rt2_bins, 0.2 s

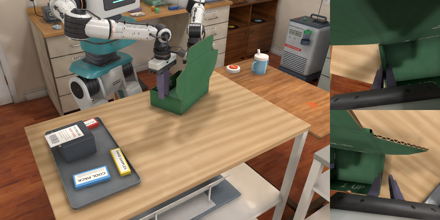R 488 -137 87, 1 1 -100, 4 -100 -1, 26. L 476 118 31, 0 1 -100, 4 -100 -1, 8. Base. Camera 1142 -991 695, -51 67 -54, 80 60 -1

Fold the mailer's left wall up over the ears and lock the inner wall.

0 128 128 128 128 128 128 203 128 128 122 142 129 129 255 128 128 128
